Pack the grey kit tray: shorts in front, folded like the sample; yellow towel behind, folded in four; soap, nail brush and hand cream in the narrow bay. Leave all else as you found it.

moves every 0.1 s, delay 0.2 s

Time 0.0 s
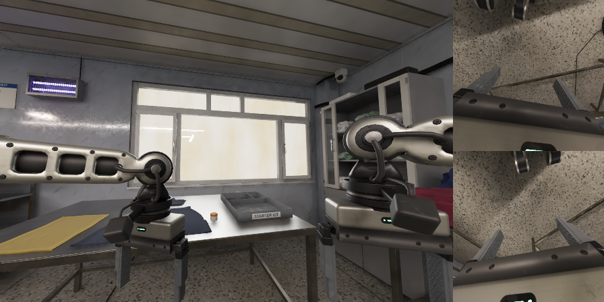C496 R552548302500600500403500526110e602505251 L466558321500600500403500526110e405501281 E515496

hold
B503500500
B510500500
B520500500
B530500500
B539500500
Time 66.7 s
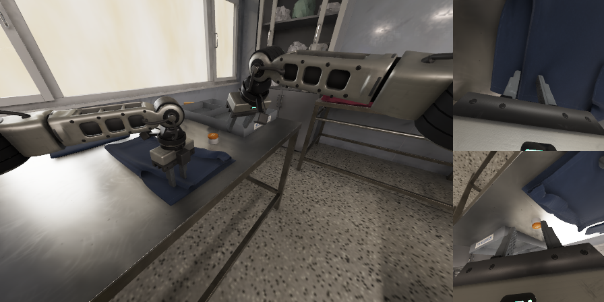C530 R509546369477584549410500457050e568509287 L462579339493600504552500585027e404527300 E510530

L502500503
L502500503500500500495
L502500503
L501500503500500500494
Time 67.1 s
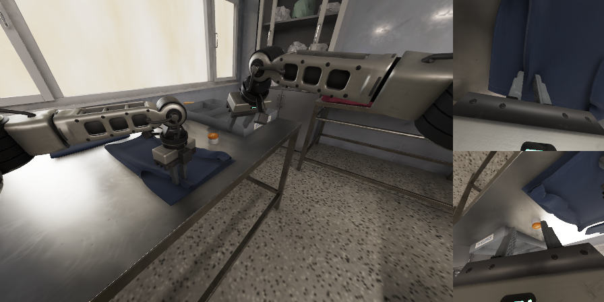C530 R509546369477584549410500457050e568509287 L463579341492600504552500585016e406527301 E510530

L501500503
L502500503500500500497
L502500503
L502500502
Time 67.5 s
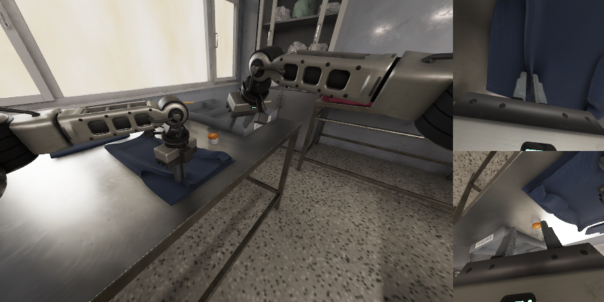C530 R509546369477584549410500457050e568509287 L464579342492600504552501585005e407527301 E510530

hold
hold
L500500501500500500495
hold
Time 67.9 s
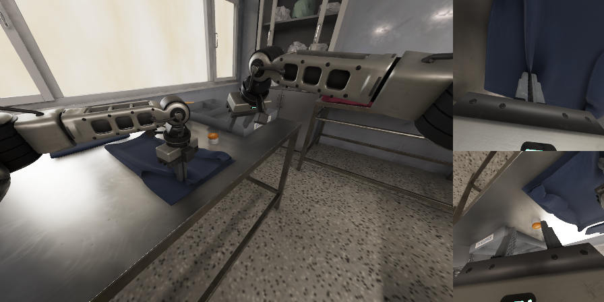C530 R509546369477584549410500457050e568509287 L464579342492600504552501585005e408527302 E510530

hold
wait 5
L499498499
L499496498
L499494498
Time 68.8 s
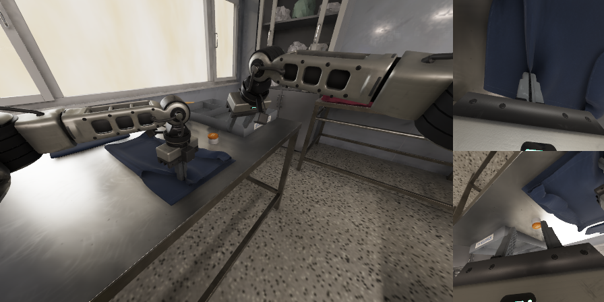C530 R509546369477584549410500457050e568509287 L464579342492600504552501585002e408527302 E510530

L498494498500501499500
L497495497
L497496496
L496497494
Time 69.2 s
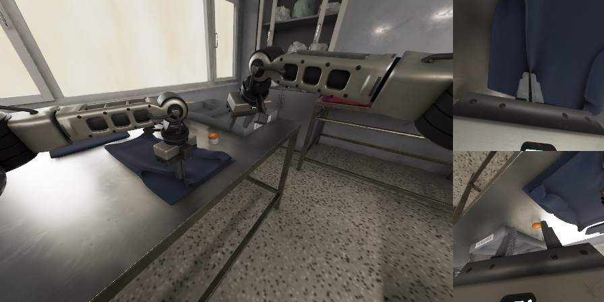C530 R509546369477584549410500457050e568509287 L463576341493600504553500585002e406526301 E510530

L495497493
L495498493500501500500
L495498492
L495499492
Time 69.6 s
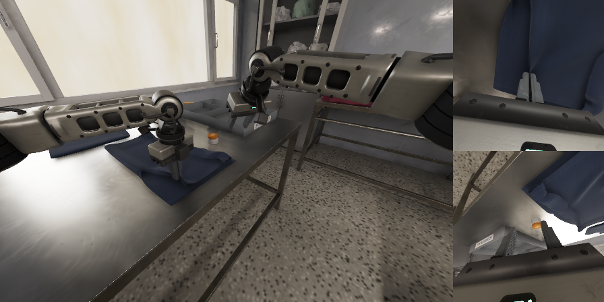C530 R509546369477584549410500457050e568509287 L462575339493600505553500585002e404526299 E510530

L495500492500501500500
L495501493
L496502494
L497503494499501500500
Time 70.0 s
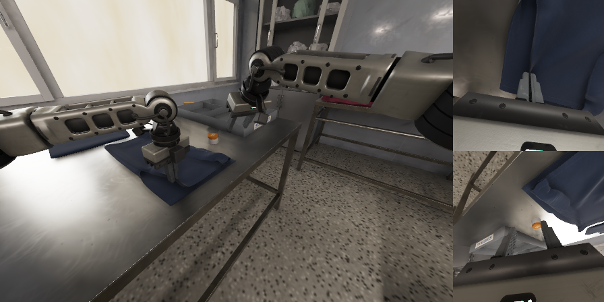C530 R509546369477584549410500457050e568509287 L460575336493600505554500584002e402526297 E510530

L497504495
L497503496500501500500
L497503496
hold
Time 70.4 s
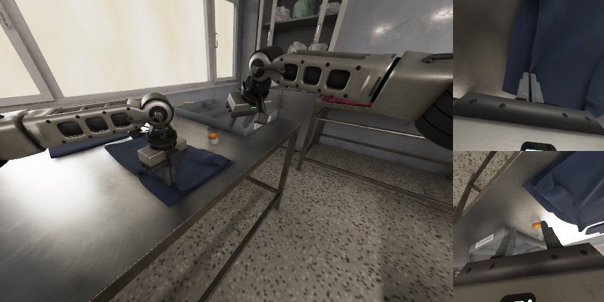C530 R509546369477584549410500457050e568509287 L458576333493600505555500583002e399527296 E510530

hold
hold
R494503503500500500495
R489506506500499500488
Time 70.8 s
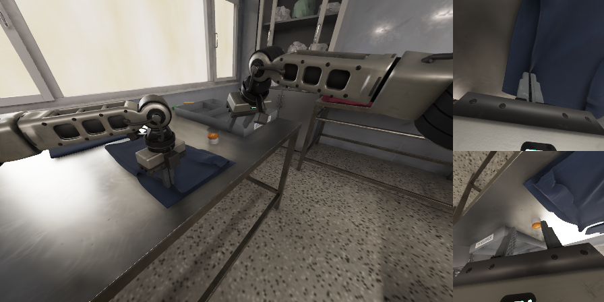C530 R509546369477584549410500457050e568509287 L458577333493600505555500583002e398527295 E510530

R485510507
R484510508501500500492
R482513509501499500500
R481514509501499501490
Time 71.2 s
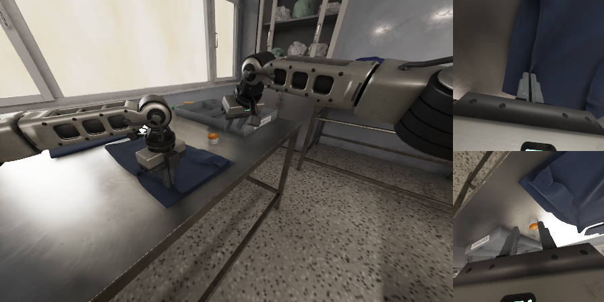C530 R503549372476584549410500457030e562511289 L458577333493600505555500583002e398527295 E510530

R481516509501499501500
R482518509501499500491
R482519509501499500500
R483520508501499501489
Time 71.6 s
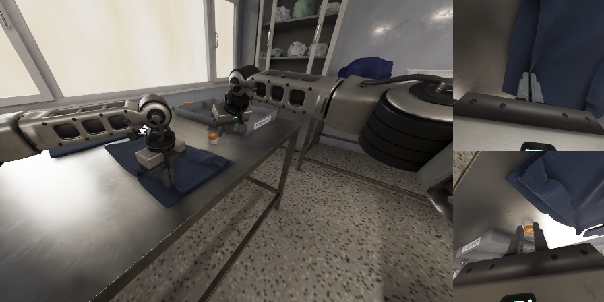C530 R496555375475583550411500455011e555515291 L458577333493600505555500583002e398527295 E510530

R484520507
R486520506
R487520506501499500500
R489520505
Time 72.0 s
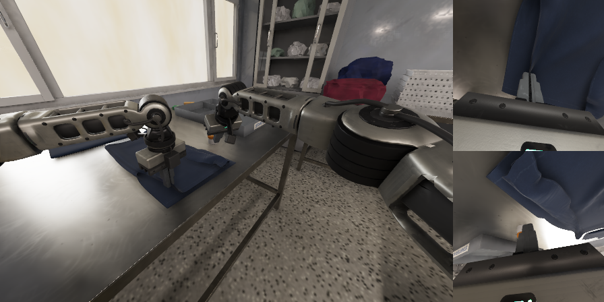C530 R489564378474582550411499454000e546522292 L458577333493600505555500583002e398527295 E510530

R491520504501499500500
R492518503
R494515502
R494511500
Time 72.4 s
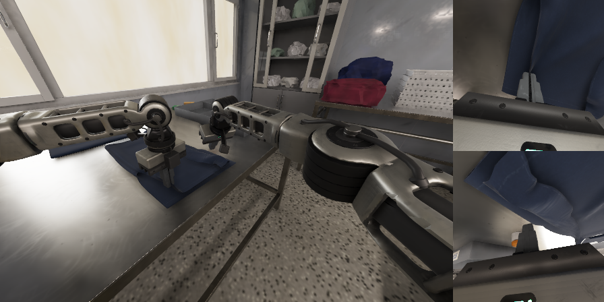C530 R485572380473582551412500453000e539528291 L458577333493600505555500583002e398527295 E510530

R496509500
R497506500e493497498
Re496496499
Le501496500
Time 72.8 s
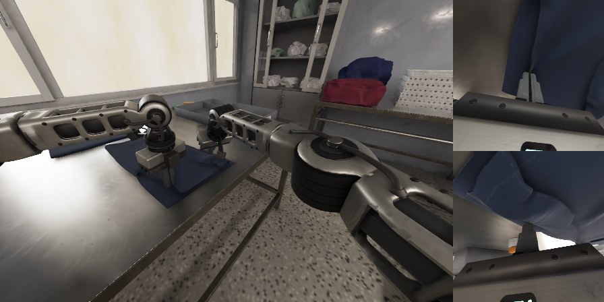C530 R482577380473582551412500453000e535531290 L458577333493600505555500583002e398527295 E510530

hold
R500500500
hold
hold
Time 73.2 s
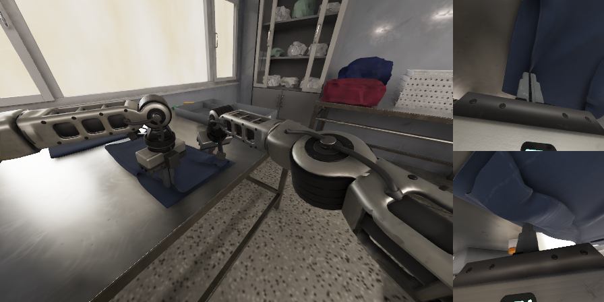C530 R482577380473582551412500453000e534530290 L458577333493600505555500583002e398526295 E510530

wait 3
L499499499
L498498498
L497497497500501501500
L496497496
L496497496
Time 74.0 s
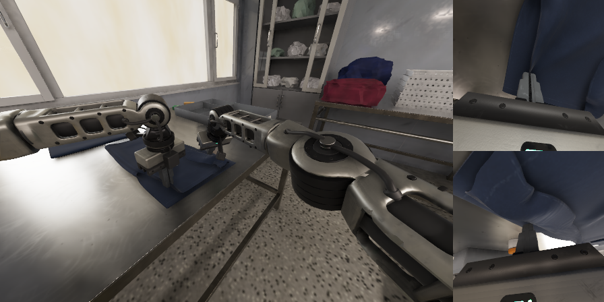C530 R482577380473582551412500453000e533530290 L457576332493600505556500583002e398526295 E510530

L496498496500501500500
L496499495
L495500495
L495500495500501500500
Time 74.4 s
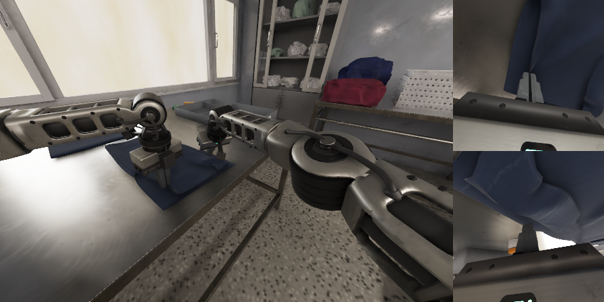C530 R482577380473582551412500453000e533531290 L455575330493600505557500582002e396526293 E510530

L496501495
L496502495
L496502496
L497502496499501500500
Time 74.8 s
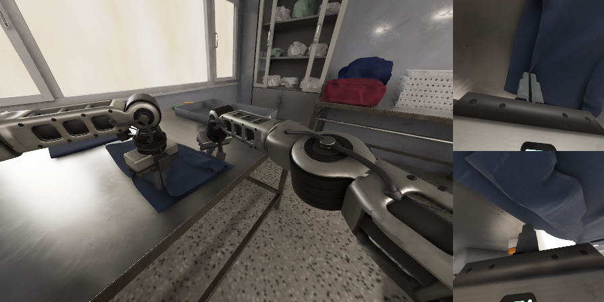C530 R482577380473582551412500453000e533530290 L453576328493600505558500582002e394526291 E510530

L498502496
hold
hold
hold
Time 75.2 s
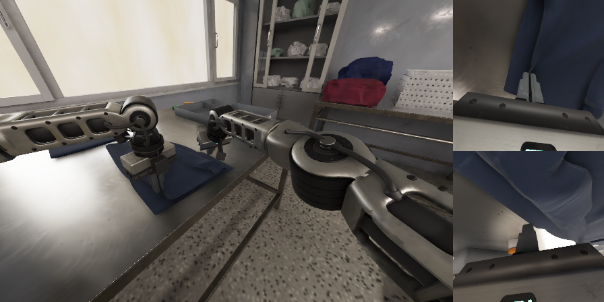C530 R482577380473582551412500453000e533530290 L452576327493600505558500581002e393527290 E510530

hold
R502497498
R504495495501501500500
R506493493501502501500 L500500500
R506494491501503501500
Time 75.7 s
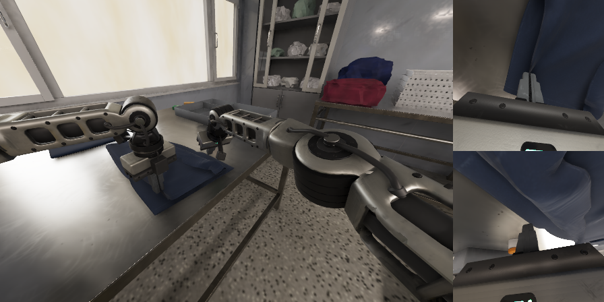C530 R483576380473582551412500453000e535530290 L452576327493600505558500581002e393527290 E510530

R507495490501503501500
R508497489502503501500
R508500489501504500500
R507503489501504500500
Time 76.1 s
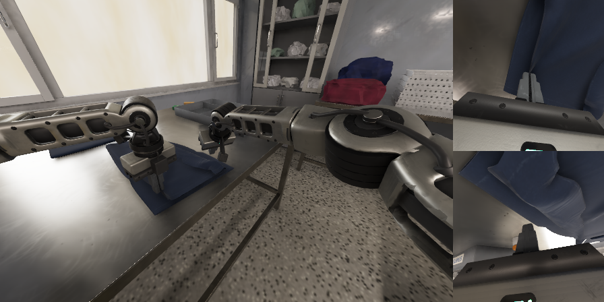C530 R486574376474580554410500457000e545522292 L452576327493600505558500581002e393527290 E510530

R506505490501504500500
R507506490500503500500
R506507491500503501500
R505506493
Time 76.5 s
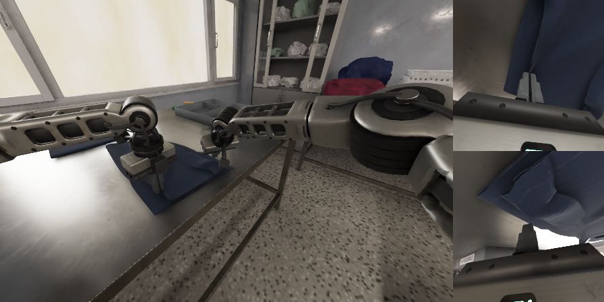C530 R488576371477579557407500462000e551517291 L452576327493600505558500581002e393527290 E510530

R502504496500501500500
hold
hold
R500500500
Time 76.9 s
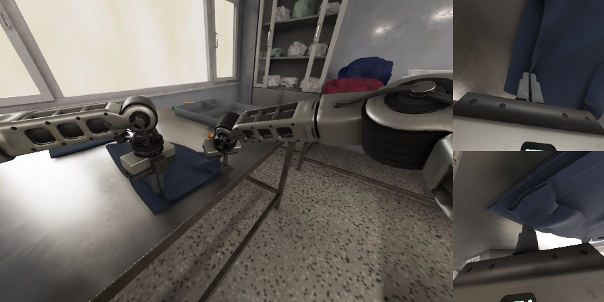C530 R490578369478579557407500464000e553514290 L452576327493600505558500581002e393527290 E510530

hold
R500501500
R500501501
R500501501
R499501501
hold
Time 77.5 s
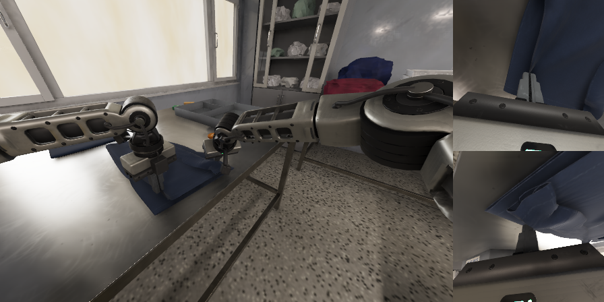C530 R490578369478579557407500464000e553515291 L452576327493600505558500581002e393527290 E510530

hold
hold
R500501500
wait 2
R500501501
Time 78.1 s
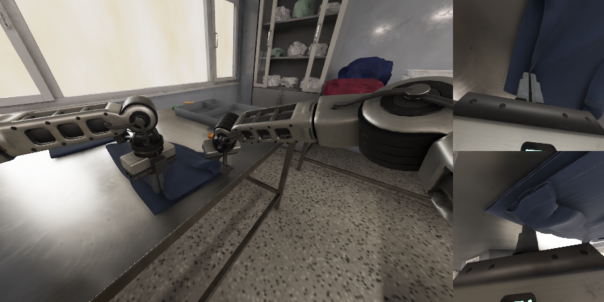C530 R490578370478579557407500464000e553515291 L452576327493600505558500581002e393527290 E510530

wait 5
R500502500
hold
hold
R501502502
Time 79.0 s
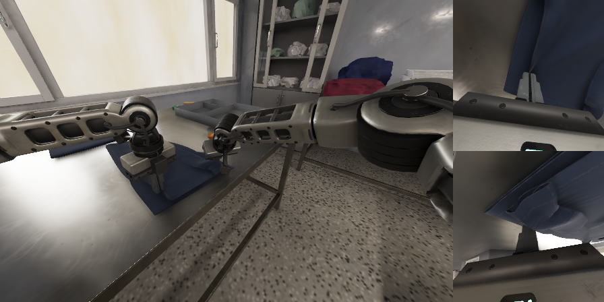C530 R490579370478579557407500464000e553515291 L452576327493600505558500581002e393527290 E510530

R502502503
R503501504
R504501505
R505501506
R505501506
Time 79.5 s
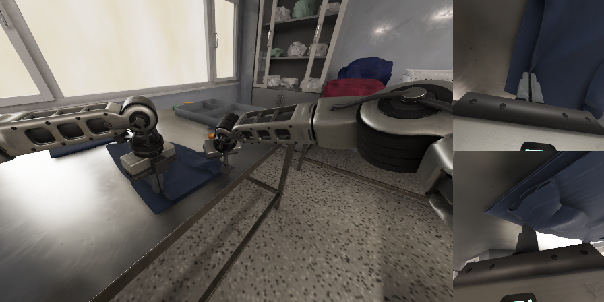C530 R490578371478579557407500464000e553516291 L452576327493600505558500581002e393527290 E510530

R505501506
R504500505
R504500505
R504500505
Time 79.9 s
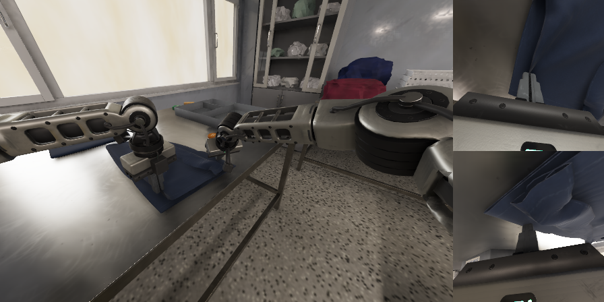C530 R492578373478579557407500464000e553518291 L452576327493600505558500581002e393527290 E510530

R503500505
R503500506
R502500504
hold
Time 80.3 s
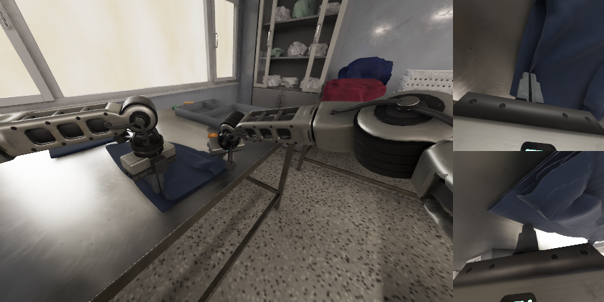C530 R494578375478579557407500464000e553519292 L452576327493600505558500581002e393527290 E510530

hold
hold
R501492498 L499502499
R502483496499501499500 L498503499501500500528
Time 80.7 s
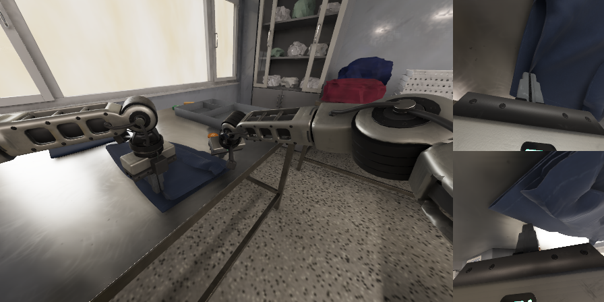C530 R494578376478579557407500464000e553519292 L452576327493600505558500581002e393527290 E510530

R503478495 L498502498
R503478494498500499510 L499500498500500500533
R507478492498501500507 L499496499
R510477491498503500507 L500492500500500500506
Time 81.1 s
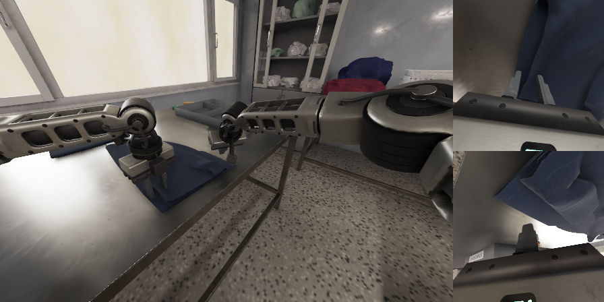C530 R495571374479580556406500465002e555514291 L452577326493600505558500581040e392527289 E510530

R514477489497504499500 L501487502501500500500
R517477487497504499506 L502484504502501500509
R522477484497504499500 L503482506502502499500
R526478482497505499507 L504481508503502499509
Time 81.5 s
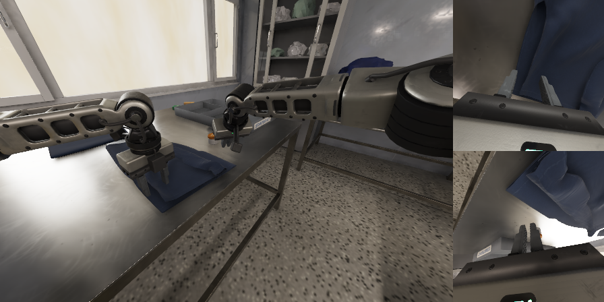C530 R500562370482582554405500469015e558509289 L452573327493600506558499581055e392526289 E510530

R528479480497505500500 L505486510504502499500
R530480479497505500506 L507491512504502499509
R531482479497505499500e525481482 L509496517504503498500
R531484479497505499506e523482481 L511498521504503498509
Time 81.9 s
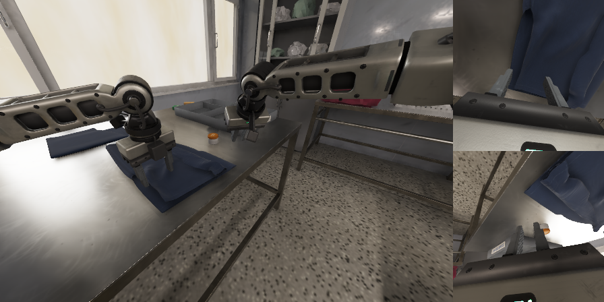C530 R513551361487584552403499477028e571499282 L454566331495599512561494579073e394524291 E510530

R530486479497505499500 L512499525505503498500
R530488480497505499507 L514499528505503498509
R530489480497505499500 L516499530505502498500
R530490481497505500506 L516499531505502498509
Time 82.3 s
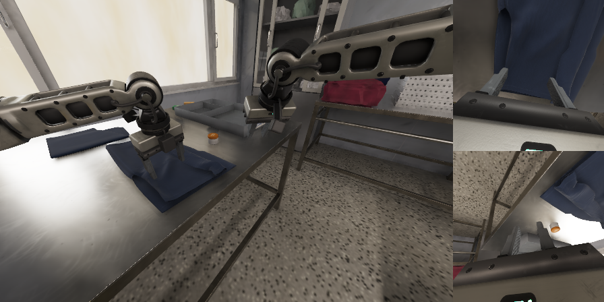C530 R524546353491586550401500483041e579493276 L458565340498598518564488576091e397523294 E510530

R529491482497505500500 L516499530505503498500
R528492482497505500505 L514499528505503498508
R527493483497505499500 L513499524505503499500e513498508
R527494484497504499505 L512500520505502499500e511497506
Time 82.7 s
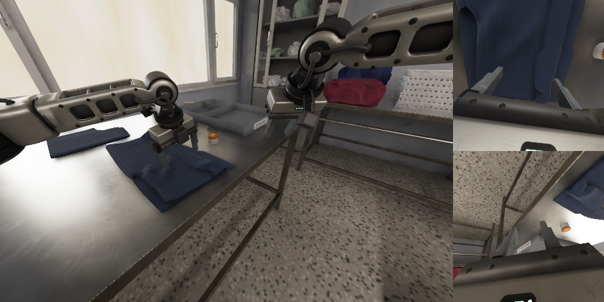C530 R536542345495588547400500490052e589491268 L465565353502597524566481572108e404523299 E510530

R525496486498504500500 L509503516503501499500
R523497487498504500503e514498485 L507507513502501499500
R520497488498503500500e511497486 L505511510
R517498490498502500500 L503513507
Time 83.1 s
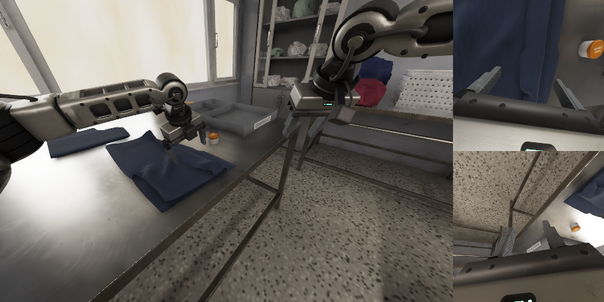C530 R548539338498590544400500496060e596490261 L470566361504596529568477569108e410523302 E510530

R510500494 L502509503
hold
L500500500
hold
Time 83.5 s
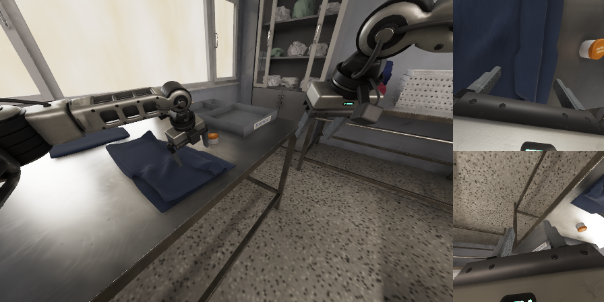C530 R553539335499591542400499499060e601490257 L471570363504595530568476569108e411525303 E510530

hold
R500500500 L501505502499500500500
L502509504
L503511505
L504509505
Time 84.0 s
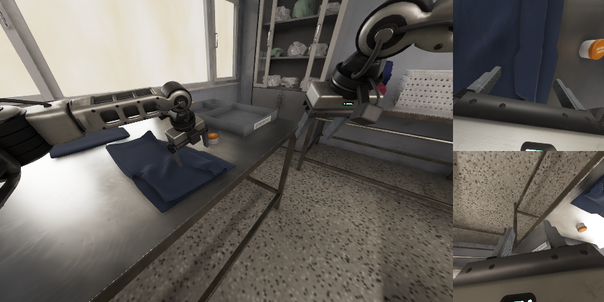C530 R553539335499591542400500499060e601490257 L471571364504596529568476569108e412526304 E510530

L505506506
L505503507
L506501508
L507501508
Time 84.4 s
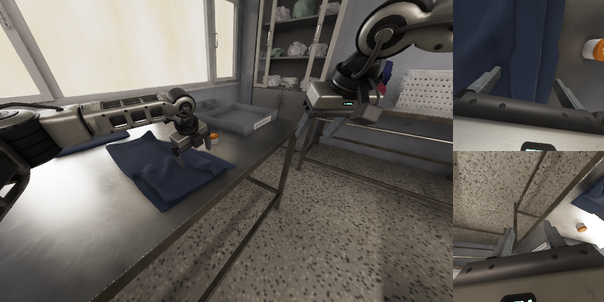C530 R553539335499591542400500499060e601490257 L473574366504596529568476569108e415527305 E510530

L508500509
L508500509
L508500509
L507500509
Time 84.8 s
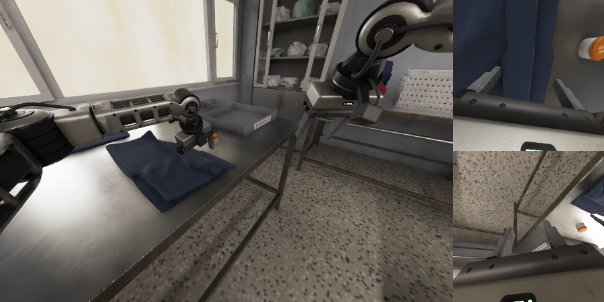C530 R553539335499591542400500499060e601490257 L475575369504596529568476569108e418527307 E510530

L507500509
L508500509
L508500509
L508500509
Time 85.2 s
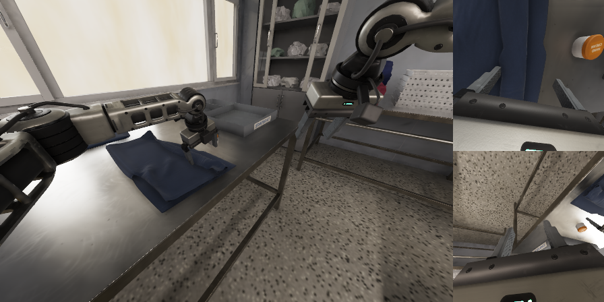C530 R553539335499591542400500499060e601490257 L479575374504596529568476569108e425527309 E510530

L507500509
L507500509
L507500509
L507500508
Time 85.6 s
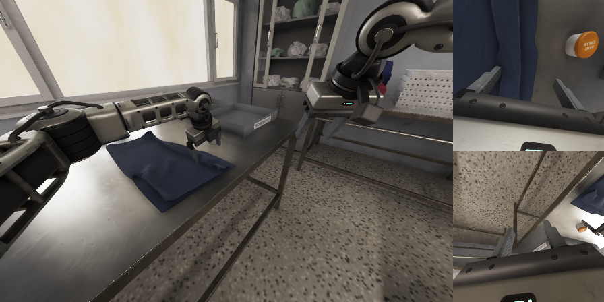C530 R553539335499591542400500499060e601490257 L482575377504596529568476569108e430527311 E510530

L505500505
hold
hold
hold
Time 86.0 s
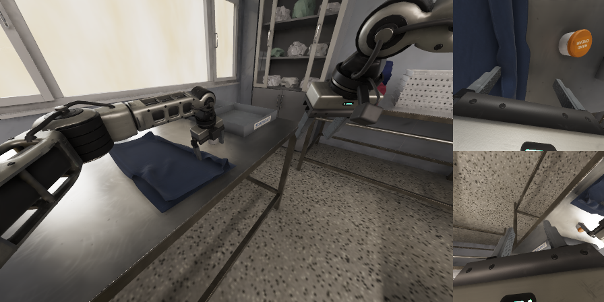C530 R553539335499591542400500499060e601490257 L485575380504596529568476569108e434527311 E510530

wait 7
L504499504501501500500
L507499507502501500500
L509499508503501500500
L508499508503502501500
